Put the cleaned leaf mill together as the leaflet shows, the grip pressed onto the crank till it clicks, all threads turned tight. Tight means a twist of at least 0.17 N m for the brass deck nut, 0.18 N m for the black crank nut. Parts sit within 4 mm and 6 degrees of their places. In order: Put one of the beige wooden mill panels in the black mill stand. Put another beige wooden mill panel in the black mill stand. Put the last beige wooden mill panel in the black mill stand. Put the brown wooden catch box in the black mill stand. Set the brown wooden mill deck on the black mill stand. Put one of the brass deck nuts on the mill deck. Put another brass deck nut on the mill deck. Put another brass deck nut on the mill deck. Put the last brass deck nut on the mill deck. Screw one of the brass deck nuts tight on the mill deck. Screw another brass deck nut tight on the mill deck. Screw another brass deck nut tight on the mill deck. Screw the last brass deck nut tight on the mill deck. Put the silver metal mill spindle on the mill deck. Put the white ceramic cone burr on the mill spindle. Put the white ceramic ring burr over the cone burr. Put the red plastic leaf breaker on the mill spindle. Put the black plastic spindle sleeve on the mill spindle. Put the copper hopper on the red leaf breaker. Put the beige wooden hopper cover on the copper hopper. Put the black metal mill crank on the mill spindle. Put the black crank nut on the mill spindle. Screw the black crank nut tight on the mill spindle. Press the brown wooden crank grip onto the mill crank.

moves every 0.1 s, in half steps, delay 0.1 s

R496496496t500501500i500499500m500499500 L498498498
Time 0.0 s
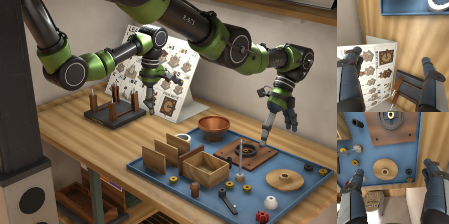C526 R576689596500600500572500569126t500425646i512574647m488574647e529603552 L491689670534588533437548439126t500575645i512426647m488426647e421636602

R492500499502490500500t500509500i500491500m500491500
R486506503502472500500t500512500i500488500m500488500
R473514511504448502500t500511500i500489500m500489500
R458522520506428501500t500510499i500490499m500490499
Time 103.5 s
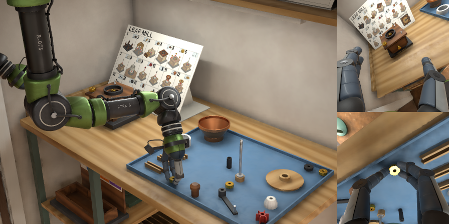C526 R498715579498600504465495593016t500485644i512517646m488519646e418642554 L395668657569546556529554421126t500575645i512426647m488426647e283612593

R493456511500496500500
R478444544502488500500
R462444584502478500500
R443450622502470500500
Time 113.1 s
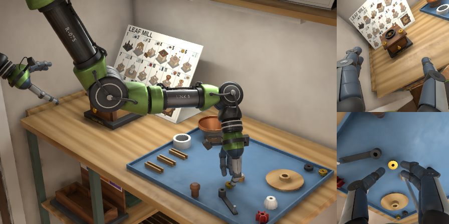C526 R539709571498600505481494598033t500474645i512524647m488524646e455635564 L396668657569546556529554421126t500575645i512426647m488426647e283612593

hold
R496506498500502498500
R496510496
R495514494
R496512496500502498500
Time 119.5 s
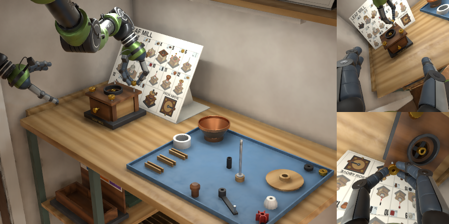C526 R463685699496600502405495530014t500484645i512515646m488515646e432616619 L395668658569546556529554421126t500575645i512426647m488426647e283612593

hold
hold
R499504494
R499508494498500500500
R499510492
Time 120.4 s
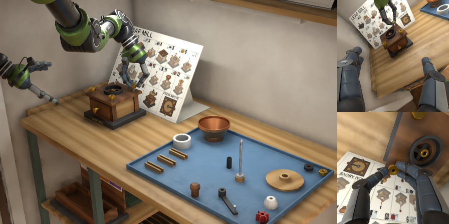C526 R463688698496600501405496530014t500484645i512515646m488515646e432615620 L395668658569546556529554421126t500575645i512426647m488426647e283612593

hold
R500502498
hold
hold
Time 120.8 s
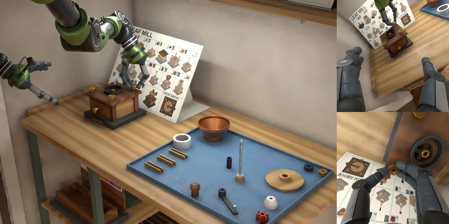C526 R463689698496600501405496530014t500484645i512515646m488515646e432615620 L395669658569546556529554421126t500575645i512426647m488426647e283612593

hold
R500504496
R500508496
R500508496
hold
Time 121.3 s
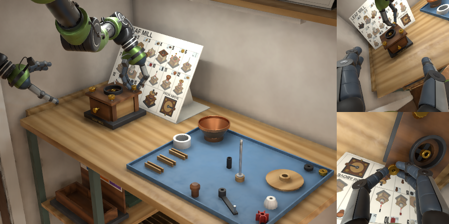C526 R463690698496600501405496530014t500484645i512515646m488515646e432615620 L395668658569546556529554421126t500575645i512426647m488426647e283612593

hold
R500500496
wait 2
Rt500507498i500494498m500494498
Rt500502499i500498499m500498499
Rt500499500i500501500m500501500
Rt500498500i500502500m500502500
Rt500497500i500503500m500504500
Rt500496500i500504500m500504500
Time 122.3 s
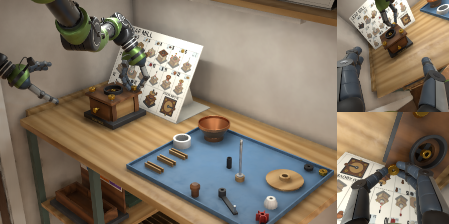C526 R463690698496600501405496530018t500481645i512517647m488517647e432615620 L395669658569546556529554421126t500575645i512426647m488426647e283612593

Rt500495500i500506500m500506500
hold
Rm500503500
hold
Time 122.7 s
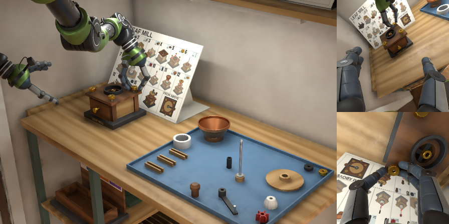C526 R463690698496600501405496530029t500476645i512522647m488523647e432615620 L395668658569546556529554421126t500575645i512426647m488426647e283612593

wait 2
R502494498
R504478498
R512464495t500503500i500496500m500496500
R544468482500494504500t500504500i500495500m500495500
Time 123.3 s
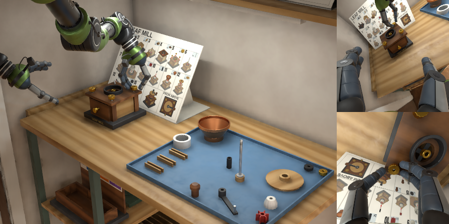C526 R464688698496600501405496530029t500477645i512522647m488523647e433615620 L395668658569546556529554421126t500575645i512426647m488426647e283612593

R581482466499488506500t500504500i500495500m500495500
R615502445499482512500t500504500i500495500m500495500
R634516429497474514500t500504500i500496500m500495500
R640524412500470516500t500501500i500499500m500499500
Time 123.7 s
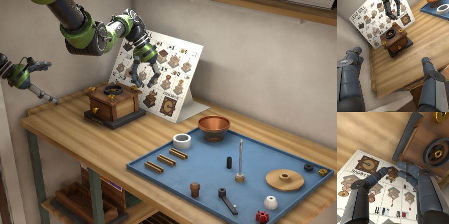C526 R478687692490600499403491522018t500482645i512516647m488516647e439618615 L395669658569546556529554421126t500575645i512426647m488426647e283612593

R637526403499464514500t500504499i500497499m500497499
R631524395501464512500t500502500i500499500m500499500
R619518396503464510500t500503499i500497499m500497499
R600514412505468508500t500506498i500495498m500495498
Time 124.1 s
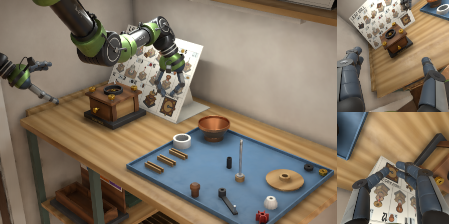C526 R501691675482598497402482501012t500485644i512514646m488514646e448623605 L395668657569546556529554421126t500575645i512426647m488426647e283612593

R580508434505474506500t500499500i500501500m500501500
R553504461t500501500i500499500m500499500
R526502479502490500500t500497502i500503502m500503502
R509500491
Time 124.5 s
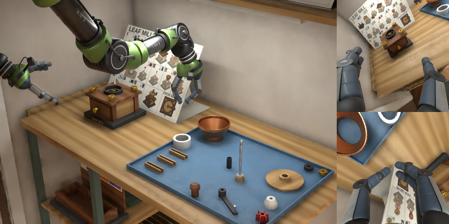C526 R509692669481598497402480492010t500486644i512513646m488513646e452624600 L396668657569546556529554421126t500575645i512426647m488426647e283612593

R502498498500498500500i500501501m500501501
hold
hold
hold
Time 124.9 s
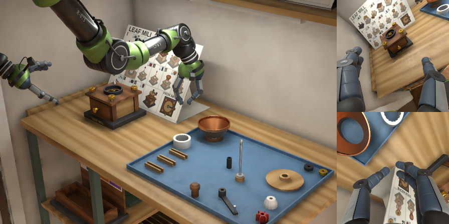C526 R509692669481598496402480491013t500484646i512514647m488514647e452624600 L395668658569546556529554421126t500575645i512426647m488426647e283612593

hold
B500494500
B500484500
B500473500
B500462500
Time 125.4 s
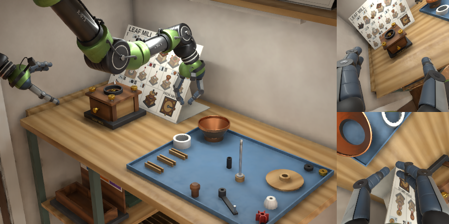C526 R511692667481598496402481492013t500484646i512514647m488514647e457624596 L397669656569546556529554421126t500575645i512426647m488426647e287612589

B501452499
R503500492 B501445499
B501440500
B500436500
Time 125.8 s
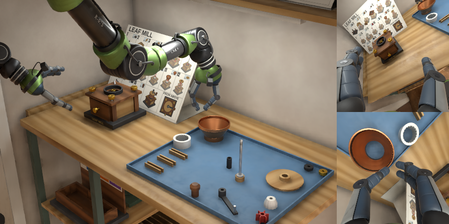C526 R528692651481598496402480492013t500484646i512514647m488514647e473624580 L414668640569546556529554421126t500575645i512426647m488426647e303612574

B500435500
R498498498 B500436499
B501439499
B501443499
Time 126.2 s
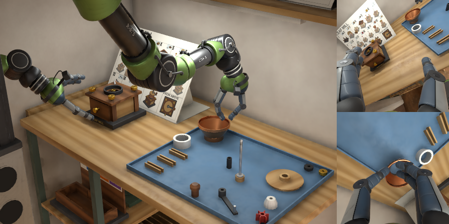C526 R547692632481598496402480492013t500484646i512514647m488514647e492624561 L434668621569546556529554421126t500575645i512426647m488426647e323612555

B501450500
B500459500
B500469500
B500479500
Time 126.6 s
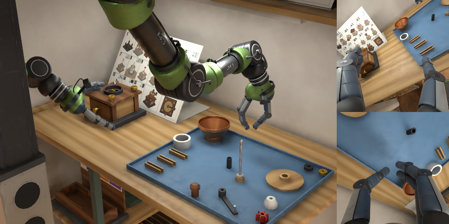C526 R563692617480598497402480492013t500484646i512514647m488514647e506624548 L449668607569546556528554421126t500575645i512426647m488426647e336612542

hold
hold
hold
hold
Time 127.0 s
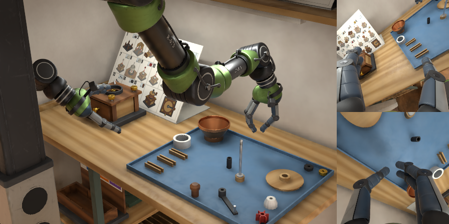C526 R565692615481598496402480492013t500484646i512514647m488514647e507624547 L451668604569546556529554421126t500575645i512426647m488426647e338612540

hold
hold
hold
hold
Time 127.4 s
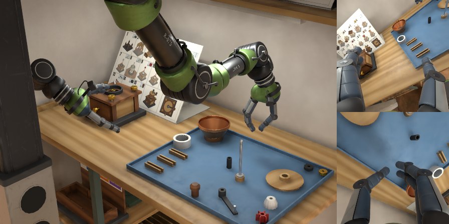C526 R564692616481598496402480492013t500484646i512514647m488514647e507624547 L450668605569546556529554421126t500575645i512426647m488426647e338612541

hold
hold
R519504486500496498500
R543510470500492496500
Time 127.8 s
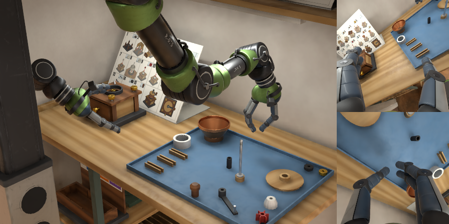C526 R565692616481598496402480492013t500484646i512514647m488514647e507624547 L451668605569546556529554421126t500575645i512426647m488426647e338612541

R577522448501488494500
R604532434501482492500
R623536420501480490500
R633536415503478488500
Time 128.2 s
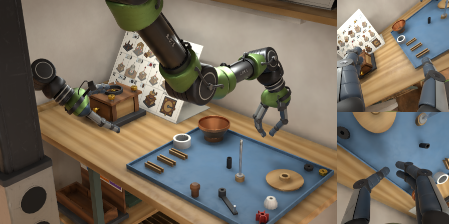C526 R576696608484599495403483485013t500484646i512514647m488514647e513623544 L450668605569546556529554421126t500575645i512426647m488426647e338612541

R638530411505476487500
R638526409507476485500
R628524412509478485500
R613524421509480485500
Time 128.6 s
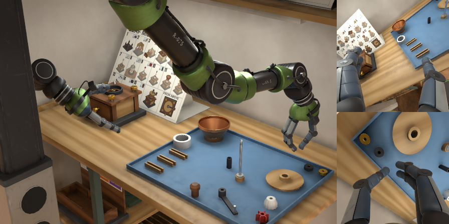C526 R598701595490599496404489472013t500484646i512514647m488514647e523619540 L451668605569546556529554421126t500575645i512426647m488426647e338612540

R579532442507486487500
R545536468
R517530486
hold
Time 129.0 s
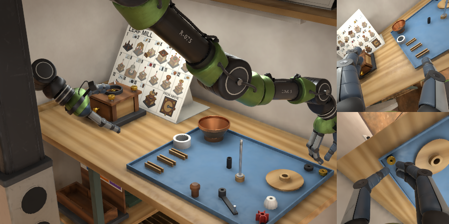C526 R611706587496600499406496465013t500484646i512514647m488514647e530615538 L451668605569546556529554421126t500575645i512426647m488426647e338612540

R500506498
hold
hold
R498498498
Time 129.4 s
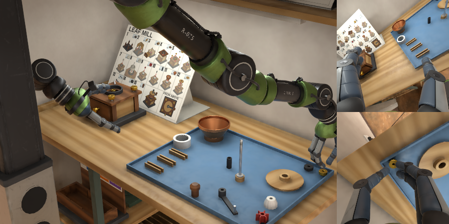C526 R611708586497600499406497465013t500484646i512514647m488514647e531614538 L451668605569546556529554421126t500575645i512426647m488426647e338612541

hold
hold
R498496500 L498502500
Re491520495 L498510498e500512500
Re485538491 L498520498e500522500
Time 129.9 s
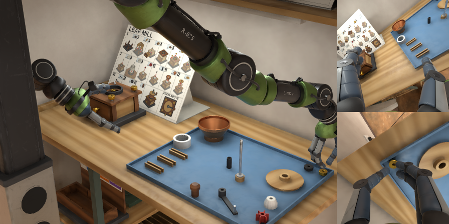C526 R611708586497600499406497465013t500484646i512514647m488514647e530615538 L451669605569546556529554421126t500575645i512426647m488426647e338612540

Re481554488 L498530498e500532502
Re483554490 L498532498e500536500
R498498498e487546491 L498530498e500532500
Re491532495 L498522500e502524500
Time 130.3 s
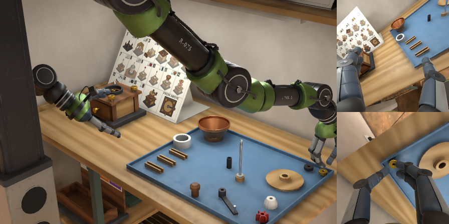C526 R611708586497600499406497465013t500484646i512514647m488514647e528623537 L451674605569546556529554421126t500575645i512426647m488426647e338617541

hold
L498504500
hold
hold
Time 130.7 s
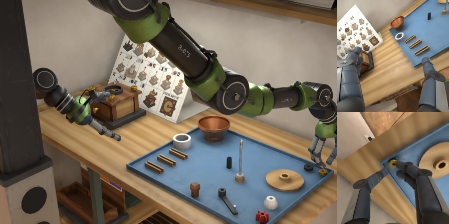C526 R611708586497600499406497465013t500484646i512514647m488514647e527625536 L451675605569546556528554421126t500575645i512426647m488426647e338618540

hold
R498486498
R498476498
R498486498
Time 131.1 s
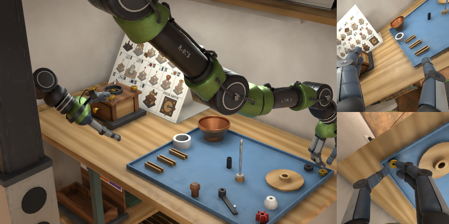C526 R611706586497600499406497465013t500484646i512514647m488514647e526626536 L451675605569546556528554421126t500575645i512426647m488426647e338618540

R498506498
R500514498
R500512500
hold
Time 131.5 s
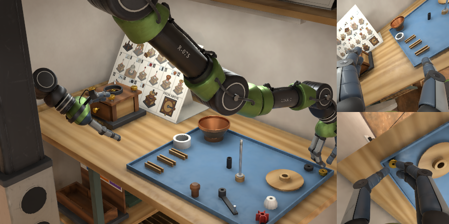C526 R611708586497600499406496465013t500484646i512514647m488514647e527625536 L451675605569546556529554421126t500575645i512426647m488426647e338618540

hold
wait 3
R498498498
R496498498
hold
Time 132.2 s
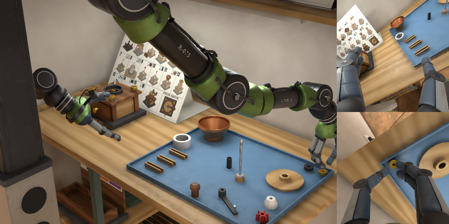C526 R611708586497600499406497465013t500484646i512514647m488514647e527625536 L451675605569546556529554421126t500575645i512426647m488426647e338618540

hold
hold
R500506500
R500512498
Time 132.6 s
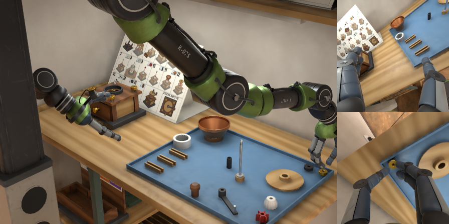C526 R611708586497600499406497465013t500484646i512514647m488514647e527625536 L451675605569546556529554421126t500575645i512426647m488426647e338618540

R500514498
R500514498
R500512500
R500510500
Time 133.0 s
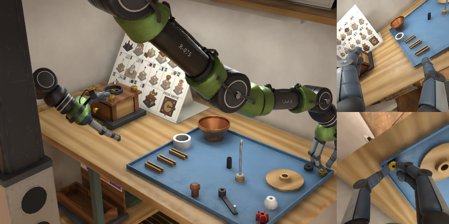C526 R611711586497600499406497465013t500484646i512514647m488514647e528624537 L451675605569546556529554421126t500575645i512426647m488426647e338618540

R498512498
R496512498
R489510495
R483506494
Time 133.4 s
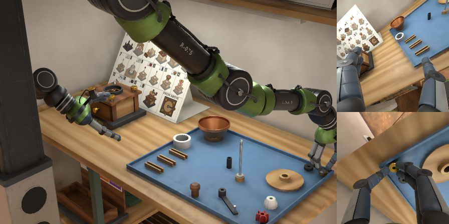C526 R611713586497600499406497465013t500484646i512514647m488514647e529623537 L451675605569546556529554421126t500575645i512426647m488426647e338618540

R477502492
R473500490
R473500489
R473498489t500496500i500504500m500504500
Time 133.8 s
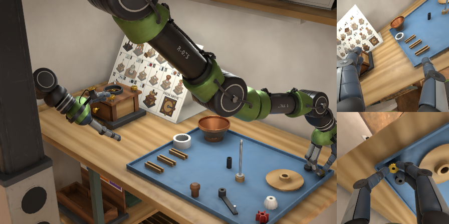C526 R608713585497600499406497465013t500484646i512514647m488514647e524628535 L451675605569546556529554421126t500575645i512426647m488426647e338618540

Rt500490500i500509500m500509500
Rt500489500
hold
Rt500498500
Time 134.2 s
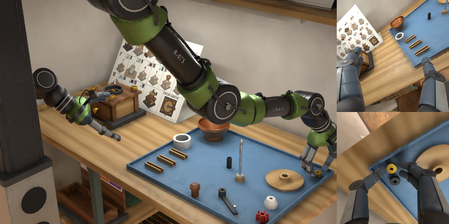C526 R605713584497600499406497465032t500474646i512522647m488522647e522630533 L451675605569546556529554421126t500575645i512426647m488426647e338618540

Rt500501500
Rt500502500
R498492498
R498488498
R498484498
R498486498
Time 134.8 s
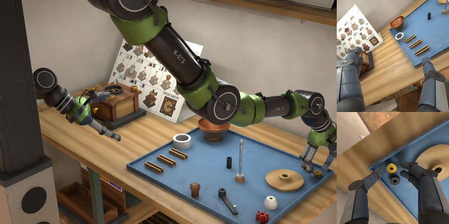C526 R605712584497600499406497465031t500475646i512523647m488523647e521630533 L451675605569546556529554421126t500575645i512426647m488426647e338618540

R498488498
hold
hold
hold
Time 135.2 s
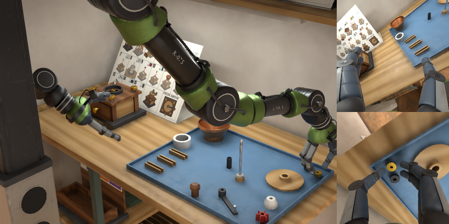C526 R605711584497600499406497465031t500475646i512523647m488523647e521631533 L451675605569546556529554421126t500575645i512426647m488426647e338618540

R502498504500498502500
R505500508498498504500
R507502507
R504506504
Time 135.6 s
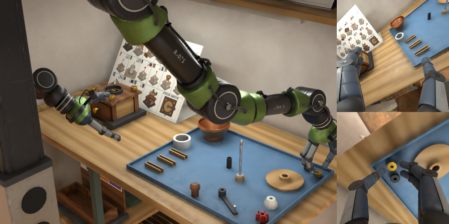C526 R606711585495600498407495464031t500475646i512523647m488523647e523629534 L451675605569546556529554421126t500575645i512426647m488426647e338618540

R500512502
R498516500
R498516500
R498516498t500505500i500495500m500495500
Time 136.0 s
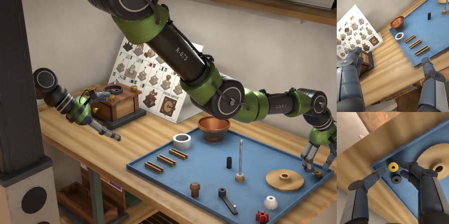C526 R606713585495600498407494464031t500475646i512523647m488523647e525627535 L451675605569546556529554421126t500575645i512426647m488426647e338618540

R498512498i500494500m500494500
Rt500505500i500494500m500494500
Rt500506500i500494500m500494500
Rt500505500i500494500m500494500
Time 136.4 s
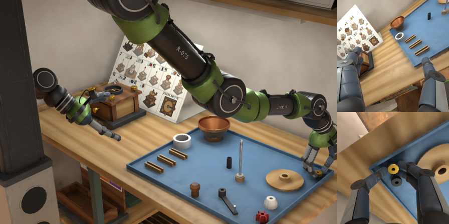C526 R606715585495600498407495464019t500481646i512518647m488517647e525627535 L451675605569546556529554421126t500575645i512426647m488426647e338618540

Rt500501500i500499500m500494500
Rt500502499i500497499m500498499
Rt500507497i500494497m500496498
Rt500511496i500491497m500494497
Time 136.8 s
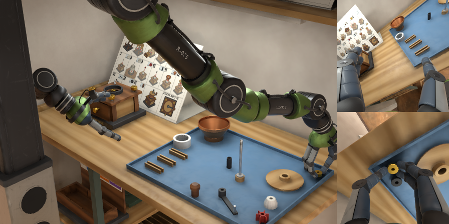C526 R606715585495600498407495464017t500482646i512516647m488514647e525627535 L451675605569546556529554421126t500575645i512426647m488426647e338618540

Rt500513495i500490496m500492497
Rm500493497
Ri500489496
Rt500511496
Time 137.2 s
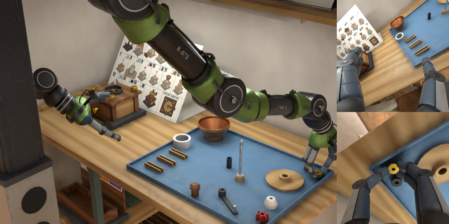C526 R606715585495600498407495464014t500484645i512517647m488513646e525627535 L451675605569546556529554421126t500575645i512426647m488426647e338618540

hold
hold
R498478500
R492458503
R468444521500496500500
